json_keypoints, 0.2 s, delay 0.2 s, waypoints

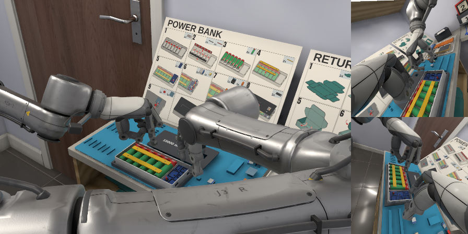R 595 -96 57, -10 6 -99, 49 87 1, 17, tips 16 27 123, 17 74 123, 7 47 80, -11 43 71. L 590 4 84, 33 -30 -90, -67 60 -45, 0, tips 22 -47 87, 19 -51 134, 6 -47 80, -11 -43 72. Base. Camera 65 -489 604, 66 53 -53, 63 -78 0
{"right": {"points": [606.6, -103.9, 176.7, 585.9, -112.5, 57.3, 604.2, -80.3, 57.6], "thumb": [15.8, 27.3, 122.6], "index": [17.5, 73.8, 123.3], "middle": [7.0, 47.1, 79.7], "ring": [-11.0, 43.3, 71.1]}, "left": {"points": [550.8, 40.4, 191.9, 583.7, 10.4, 80.0, 597.0, -1.6, 88.9], "thumb": [22.4, -47.3, 86.7], "index": [18.7, -50.5, 134.1], "middle": [6.3, -46.8, 80.1], "ring": [-10.6, -43.4, 71.6]}, "base": [0.0, 0.0, 0.000]}

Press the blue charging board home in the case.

{"right": {"points": [611.1, -135.2, 177.2, 591.8, -129.8, 57.5, 622.7, -111.0, 58.9], "thumb": [16.2, 27.6, 122.8], "index": [17.4, 73.9, 123.2], "middle": [7.0, 47.2, 79.8], "ring": [-11.0, 43.0, 70.3]}, "left": {"points": [535.6, -20.8, 163.7, 573.8, -54.9, 54.7, 586.6, -66.5, 64.7], "thumb": [22.4, -47.4, 87.0], "index": [18.9, -51.5, 134.4], "middle": [6.3, -46.8, 80.0], "ring": [-10.6, -43.4, 71.5]}, "base": [0.0, 0.0, -0.001]}
